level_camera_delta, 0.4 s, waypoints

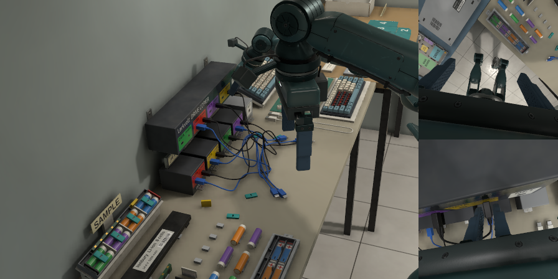R 25 741 1510, -46 86 21, 42 0 91, 18. L 107 450 711, 0 100 0, -6 0 100, 110. Base. Camera 915, -4 52 85, 100 7 0

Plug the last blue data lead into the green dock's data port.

R501493499500500501508 L500500500 B500500500
